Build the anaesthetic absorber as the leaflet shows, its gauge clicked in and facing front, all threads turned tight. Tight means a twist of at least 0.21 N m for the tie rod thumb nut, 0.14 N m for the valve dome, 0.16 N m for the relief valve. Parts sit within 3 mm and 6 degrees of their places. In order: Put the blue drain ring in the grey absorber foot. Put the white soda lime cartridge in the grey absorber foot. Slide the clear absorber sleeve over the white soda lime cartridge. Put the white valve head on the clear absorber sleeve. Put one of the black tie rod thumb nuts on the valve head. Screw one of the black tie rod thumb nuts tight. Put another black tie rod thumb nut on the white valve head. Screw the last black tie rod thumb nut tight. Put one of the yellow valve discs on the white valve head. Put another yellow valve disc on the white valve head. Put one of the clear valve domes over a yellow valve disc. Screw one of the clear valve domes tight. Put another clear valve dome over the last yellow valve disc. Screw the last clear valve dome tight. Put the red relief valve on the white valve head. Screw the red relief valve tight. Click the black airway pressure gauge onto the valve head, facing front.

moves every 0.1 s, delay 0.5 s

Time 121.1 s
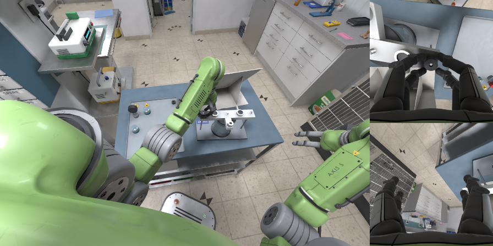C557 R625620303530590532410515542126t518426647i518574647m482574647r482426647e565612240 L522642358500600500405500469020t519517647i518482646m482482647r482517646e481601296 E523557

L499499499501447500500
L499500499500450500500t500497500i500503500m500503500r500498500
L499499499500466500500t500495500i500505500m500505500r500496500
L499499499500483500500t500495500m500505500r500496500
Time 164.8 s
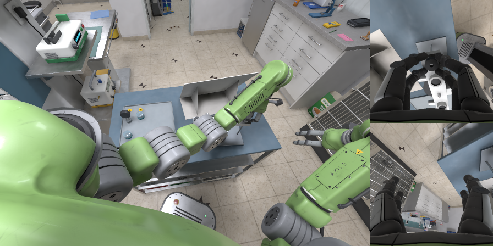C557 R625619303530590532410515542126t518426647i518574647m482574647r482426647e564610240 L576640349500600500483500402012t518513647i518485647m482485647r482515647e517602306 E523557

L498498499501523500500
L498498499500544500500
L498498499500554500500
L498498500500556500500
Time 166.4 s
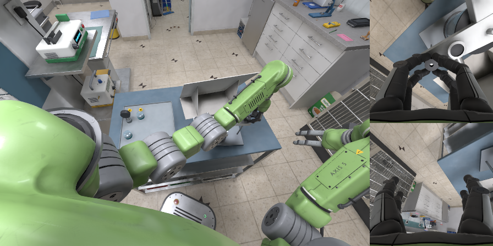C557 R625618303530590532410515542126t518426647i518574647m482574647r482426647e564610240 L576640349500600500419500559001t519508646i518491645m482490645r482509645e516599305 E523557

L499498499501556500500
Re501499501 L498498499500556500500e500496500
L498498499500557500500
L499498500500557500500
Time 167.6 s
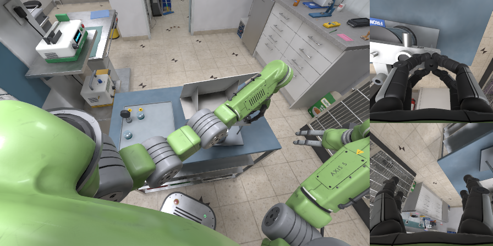C557 R625618303530590532410515542126t518426647i518574647m482574647r482426647e564610240 L576640349500600500600500506001t519508646i518491645m482490645r482509645e515592304 E523557

L498498499500535499500t500501500i500499500m500501500r500499500
L498498499500514500500t500506501i500495501m500496501r500504501
L498499499500503500500t500509501i500492501m500493501r500508501
L498499499500498500500t500508501i500492502m500492501
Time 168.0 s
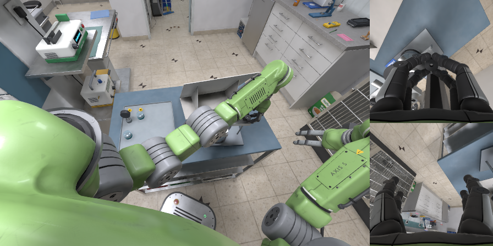C557 R625618303530590532410515542126t518426647i518574647m482574647r482426647e564610240 L576640349500600500573500431000t519508646i518491645m482490645r482509646e514588304 E523557

L498500499500479500500t500506500i500495500m500494500
L498500499500459500500t500502500i500498500m500497500
L498500499500449500500m500499500
L498500499500447500500t500499500
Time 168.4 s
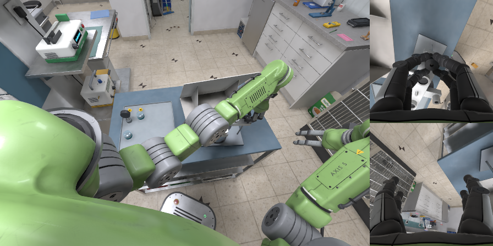C557 R625618303530590532410515542126t518426647i518574647m482574647r482426647e564610239 L576640349500600500538500408007t519511646i518489646m482489646r482511646e514585303 E523557

L498499499500447499500
L498499499501446499500
L498499499500446500500
L499499499500447500500
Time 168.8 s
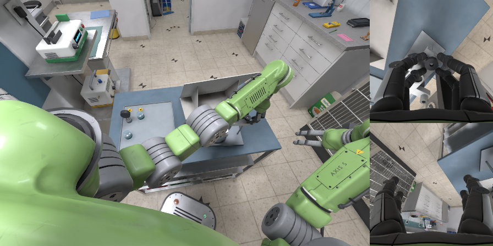C557 R625618303530590532410515542126t518426647i518574647m482574647r482426647e564610240 L576640349500600500570500429020t519518647i518483646m482482647r482517647e514587303 E523557

L499499500500447500500
L499500499500447500500
L498499499500446500500
L498499499500446500500
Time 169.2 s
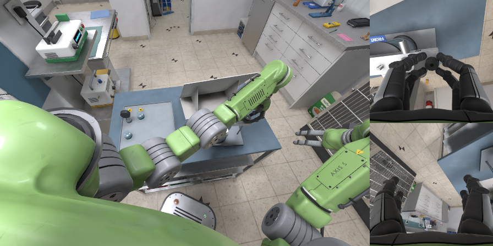C557 R625618303530590532410515542126t518426647i518574647m482574647r482426647e564610240 L576640349500600500600500499019t519517647i518483646m482482647r482517647e514591304 E523557

L498499499500446500500
L498499500500447500500
L498499500500447500500
L498499499500447500500
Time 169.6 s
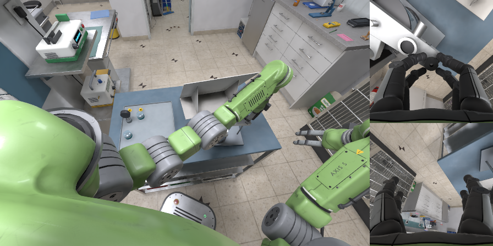C557 R625618303530590532410515542126t518426647i518574647m482574647r482426647e564610240 L576640349500600500573500569019t519517646i518483646m482482647r482517647e515594304 E523557

L499499499500447500500
L499499499500446500500
L498499499500446500500
L498500499500446500500
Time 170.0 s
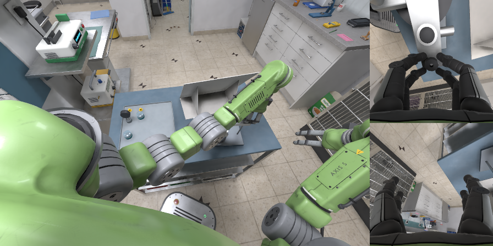C557 R625618303530590532410515542126t518426647i518574647m482574647r482426647e564610240 L576640349500600500504500600019t519517646i518483646m482482647r482517647e516597305 E523557

L498499500500447499500
L498498499500447499500
L498499499500447500500
L498499499500446500500
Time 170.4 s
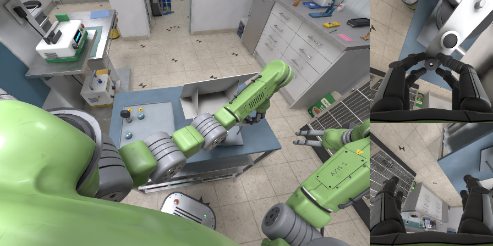C557 R625618303530590532410515542126t518426647i518574647m482574647r482426647e564610240 L576640349500600500432500574019t519517646i518483646m482482647r482517647e516599305 E523557

L498499499500446500500
L498499499500446500500
L499499499500447500500
L498499499500447500500
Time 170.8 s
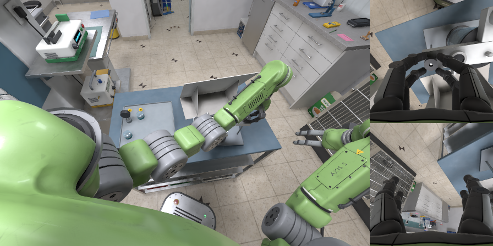C557 R625618303530590532410515542126t518426647i518574647m482574647r482426647e564610240 L576640349500600500400500506019t519517646i518483646m482482647r482517647e516601305 E523557

L498498499501447500500
L498499499501450500500t500497500i500502500m500503500r500497500
L498499499500465500500t500495500i500504500m500505500r500495500
L498499500500483499500m500505500r500495500
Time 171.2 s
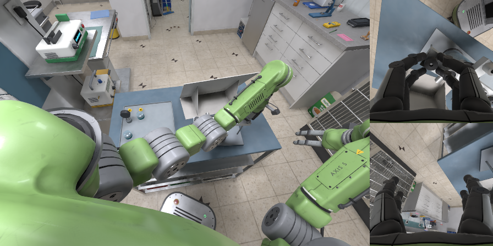C557 R625618303530590532410515542126t518426647i518574647m482574647r482426647e564610240 L576640349500600500425500434019t519517646i518483646m482482647r482517647e517602305 E523557

L498499499500494499500t500496500i500504500m500505500r500495500
L498499499t500498499i500502499m500503499r500497499
L498498499500500500500t500496498i500505498m500506497r500494497
Lt500498499m500504498r500495498
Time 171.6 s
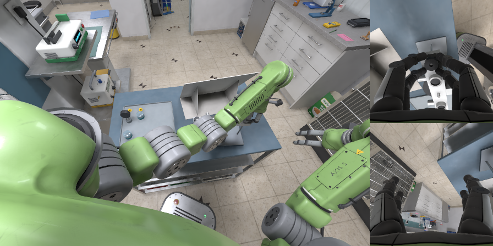C557 R625618303530590532410515542126t518426647i518574647m482574647r482426647e564610240 L576640349500600500488500401016t519516647i518484646m482483647r482516647e517602305 E523557

Lt500498500
hold
hold
hold
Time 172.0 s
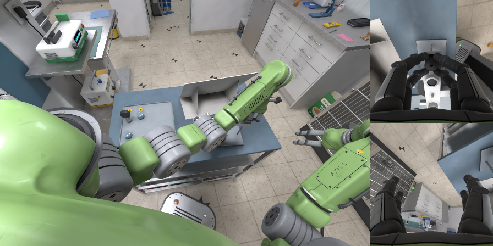C557 R625618303530590532410515542126t518426647i518574647m482574647r482426647e564610240 L576640349500600500497500400007t519511646i518488646m482489646r482511646e517602305 E523557

L498498499i500504499
Lt500498499
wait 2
L498498499500521500500
L498498499500543500500
L498499499500553500500m500502500r500497499
L498499499500553500500r500497499
L498499499500554500500i500503499m500502500r500496499
L498499499500554500500t499499500i500504499m500502499
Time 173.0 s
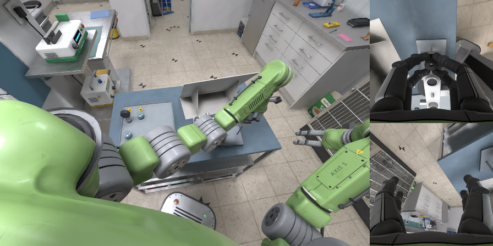C557 R625618303530590532410515542126t518426647i518574647m482574647r482426647e564610239 L576640349500600500494500400006t519510646i518488646m482491645r482510646e517602305 E523557

L498499498500554500500
L498499499500554500500t499498500m500502499
L498499499500554500500r500496499
L498499499500553500500
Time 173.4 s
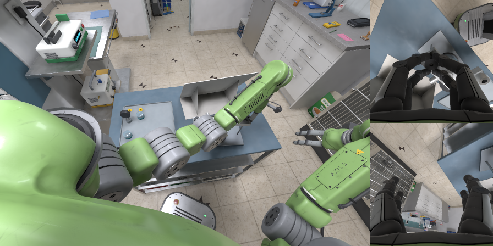C557 R625618303530590532410515542126t518426647i518574647m482574647r482426647e564610240 L576640349500600500428500431003t519508645i518490645m482492645r482509646e517602305 E523557

L498499499500553500500t500499500m500502500r500498499
L498499499500553500500t500500499i500502500m500501500
L498499499500554500500t500501500i500501500r500499499
L498499499500554500500r500499500
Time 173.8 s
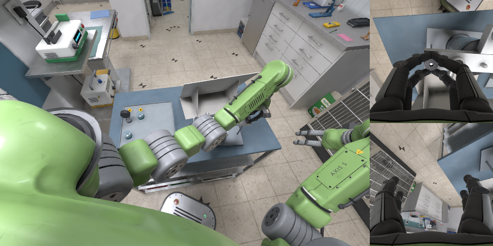C557 R625618303530590532410515542126t518426647i518574647m482574647r482426647e564610239 L576640349500600500400500502001t519508646i518491645m482492645r482508646e517601305 E523557

L498499499500554500500m500500501
L498499499500553500500r500499500
L497499499500554500500r500499500
L498499499500554500500i500501500
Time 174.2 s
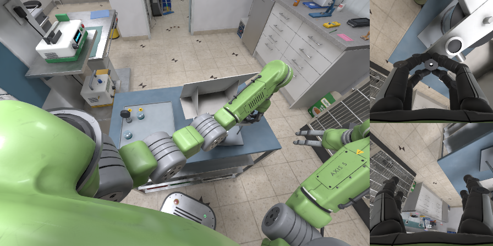C557 R625618303530590532410515542126t518426647i518574647m482574647r482426647e564610239 L576640349500600500430500571002t519508646i518491646m482492645r482508646e516599305 E523557

L498499499500554500500m500499500
L498499499500554500500i500501500r500499499
L498499499500553500500t500501500
L498499499501553500500i500500499
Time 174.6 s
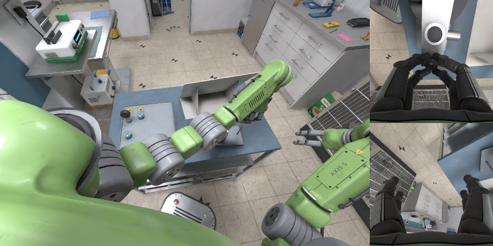C557 R625618303530590532410515542126t518426647i518574647m482574647r482426647e564610240 L576640349500600500500500600002t519509646i518491646m482492646r482509646e516597305 E523557

L498499499500554500500
L498499499500554500500r500499500
L498499499500553499500t499498500i500502500m500501500r500497499
L498499499500553499500t499497499i500504499m500503499r500495498
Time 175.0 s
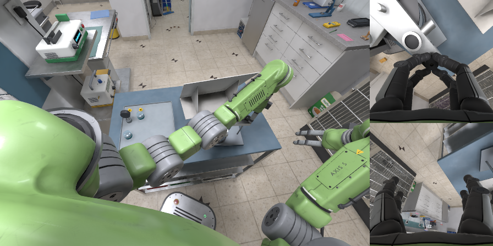C557 R625618303530590532410515542126t518426647i518574647m482574647r482426647e564610240 L576640349500600500570500571002t519509646i518491646m482492646r482509646e515594304 E523557

L498499499500554500500i500505499
L498499499500554500500t500499499i500503499m500502499r500497499
L498498499500554500500i500502499m500501499r500498499
L498499499500550500500t499500500i500501499m500500499
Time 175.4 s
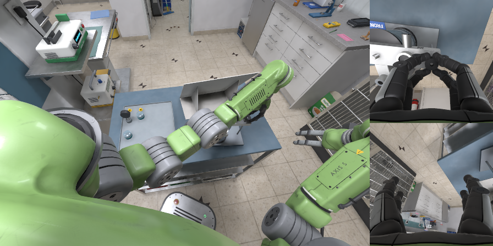C557 R625618303530590532410515542126t518426647i518574647m482574647r482426647e564610240 L576640349500600500600500502003t519509646i518490646m482492646r482510646e515591304 E523557

L498499499500532500500t499502500i500499500m500498500r500501500
L498499499500513500500t499506501i500495501m500493501r500505501
L498499499500503500500t500508501i500492501m500491501r500508501
L498499499500498500500t500508501i500492501m500491501r500508501
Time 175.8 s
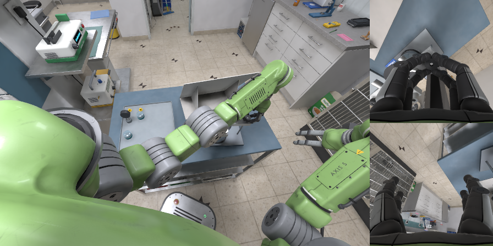C557 R625618303530590532410515542126t518426647i518574647m482574647r482426647e564610239 L576640349500600500572500431002t519509646i518491646m482493646r482509646e514588303 E523557

L498499499500479500500
L498499499500459499500t500502500i500498500
L498500500500449499500
L498500500500446500500t500499500
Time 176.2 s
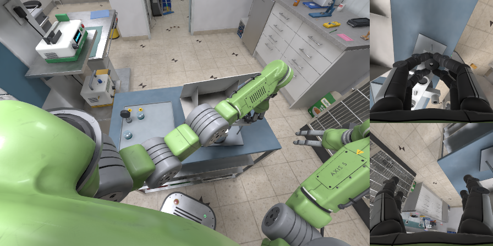C557 R625618303530590532410515542126t518426647i518574647m482574647r482426647e564610239 L576640349500600500540500409008t519512646i518489646m482489646r482511646e514585303 E523557

L499499499500446500500m500501500
L499499499500446500500
L499499499500447500500
L498499499500447500500
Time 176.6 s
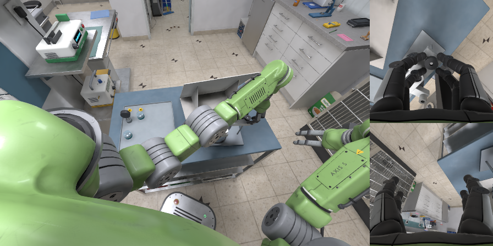C557 R625618303530590532410515542126t518426647i518574647m482574647r482426647e564610240 L576640349500600500572500430020t519518647i518482647m482482647r482518647e514587303 E523557

L498499499500447500500
L498500499500447500500
L499499499500446500500
L498499499500446500500
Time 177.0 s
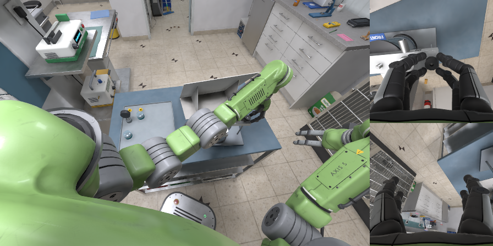C557 R625618303530590532410515542126t518426647i518574647m482574647r482426647e564610240 L576640349500600500600500501019t519517647i518482647m482483646r482518647e514591304 E523557

L498498499500447500500
L498499500500447500500
L499499500500447500500
L498499499500446500500
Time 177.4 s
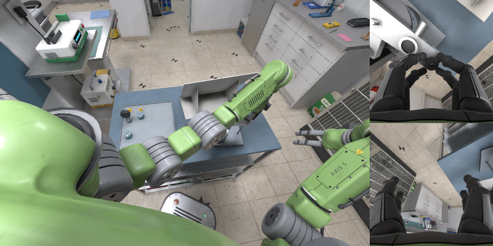C557 R625618303530590532410515542126t518426647i518574647m482574647r482426647e564610240 L576640349500600500571500570019t519517647i518482647m482483646r482518647e515594304 E523557

L499499499500447500500
L498500499500447500500
L498499499500447500500
L498499499500446500500
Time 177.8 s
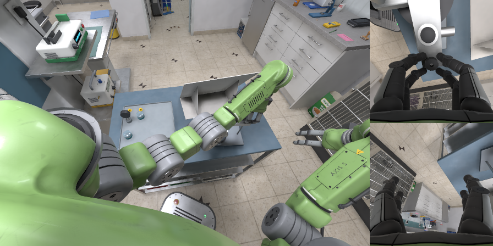C557 R625618303530590532410515542126t518426647i518574647m482574647r482426647e564610240 L576640349500600500501500600019t519517647i518482647m482483646r482518647e516597304 E523557

L498499499500446500500
L498499500500447500500
L498499499500447500500
L499499499500447500500
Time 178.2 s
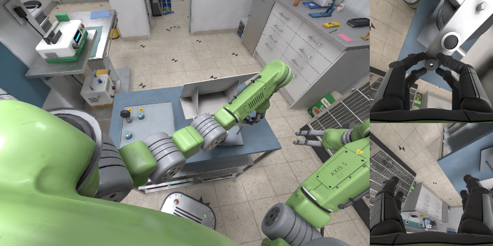C557 R625618303530590532410515542126t518426647i518574647m482574647r482426647e564610240 L576640349500600500431500572019t519517647i518482647m482483646r482518647e516599305 E523557

L498499499500447500500
L498499499501447500500
L498499499501446499500
L498499499500446499500
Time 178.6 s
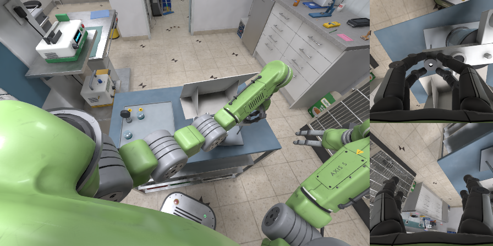C557 R625618303530590532410515542126t518426647i518574647m482574647r482426647e564610240 L576640349500600500400500503019t519517647i518482647m482483646r482518647e517601305 E523557

L498498500500447500500
L498498500500450500500t500497500i500503500m500502500r500496500
L498499499500465500500t500495500i500505500m500505500r500494500
L498499499500483500500t500495500i500505500r500494500
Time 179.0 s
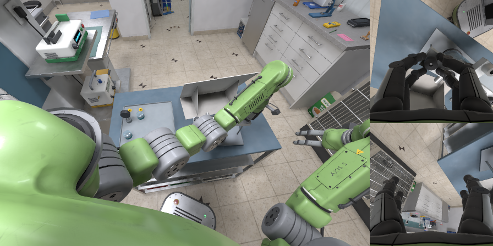C557 R625618303530590532410515542126t518426647i518574647m482574647r482426647e564610240 L576640349500600500426500432019t519517647i518482647m482483646r482518647e517602305 E523557

L498499499500494500500t500496500i500505500m500505500
Lt500497499i500505498m500504498r500494498
Lt500497498i500506497m500505498r500494497
Lt500496499i500506498r500494498
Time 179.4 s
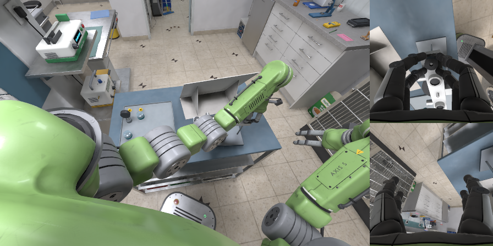C557 R625618303530590532410515542126t518426647i518574647m482574647r482426647e564610240 L576640349500600500491500400016t519516647i518483647m482484646r482516647e517602306 E523557

L498499499500504499500
L498498499500522499500r500497499
L498499499500541500500
L498499499500552500500i500507498m500502500r500497499
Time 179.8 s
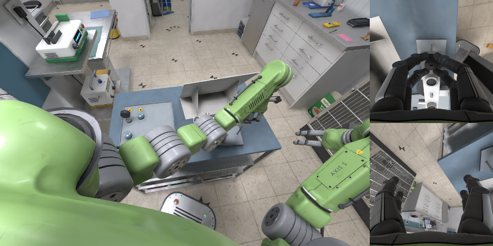C557 R625618303530590532410515542126t518426647i518574647m482574647r482426647e564610240 L576640349500600500500500400008t519511646i518488647m482490646r482511647e517602306 E523557

L498499499500554500500i500505498
L498499499500554500500i500503499r500498499
L498499498500554500500m500500501
L498499498500554500500t499500500i500502500r500499500
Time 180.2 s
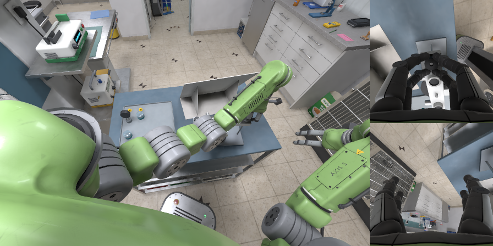C557 R625618303530590532410515542126t518426647i518574647m482574647r482426647e564610240 L576640349500600500479500402004t519509646i518489646m482492645r482508646e517602306 E523557

L498499499500554500500
L498499499500554500500t500501500i500502499
L498499499500553500500i500501499r500499500
L498499499500553500500m500499500
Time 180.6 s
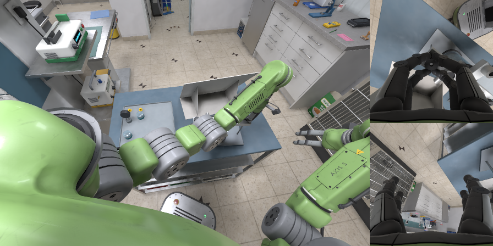C557 R625618303530590532410515542126t518426647i518574647m482574647r482426647e564610240 L576640349500600500417500445002t519508646i518491646m482492645r482508646e517601305 E523557

L498499499500554500500
L498499498500554500500r500500499
L498499499500554500500
L498499499500554500500
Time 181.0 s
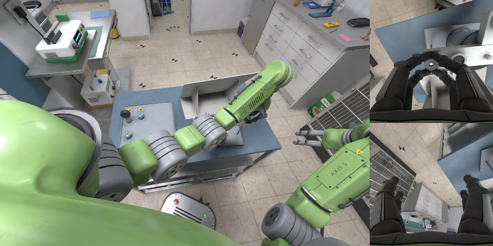C557 R625618303530590532410515542126t518426647i518574647m482574647r482426647e564610240 L576640349500600500402500519003t519509646i518490646m482492646r482509646e517601305 E523557

L497499499500554500500r500499500
L497499499500554500500i500502499m500500501r500498500
L498499499500554500500t499499500i500503499m500501500
L498499499500554500500
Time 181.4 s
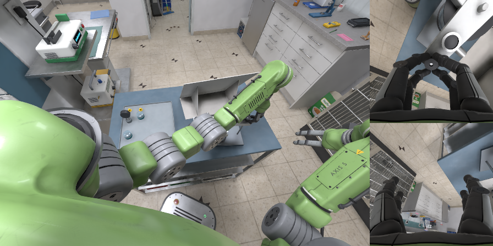C557 R625618303530590532410515542126t518426647i518574647m482574647r482426647e564610239 L576640349500600500444500583003t519509646i518490646m482492646r482509646e516599305 E523557

L497499499500553500500i500502500
L498499499500554500500m500499500
L498499499500554500500i500501500
L498499499500554500500t500500499r500499499
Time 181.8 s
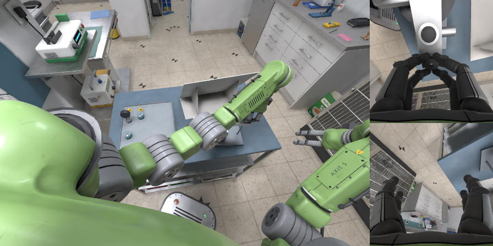C557 R625618303530590532410515542126t518426647i518574647m482574647r482426647e564610240 L576640349500600500519500598003t519509646i518490646m482492646r482510646e515597304 E523557

L498499499500554500500
L498499499500554499500
L498499499500554499500
L498498499500554500500t500497499i500504498m500502499r500496498
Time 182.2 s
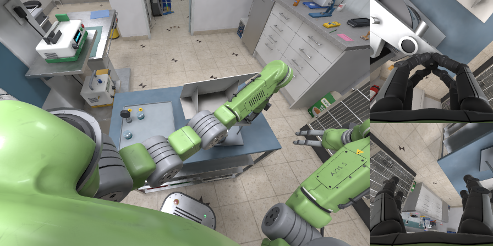C557 R625618303530590532410515542126t518426647i518574647m482574647r482426647e564610240 L576640349500600500582500557003t518509646i518491646m482493646r482510646e515594304 E523557

L498498499500553500500i500505498m500503499r500495498
L499499499500553500500
L498498499500550500500
L498498498500533500500t499501500i500501499m500499500r500499500
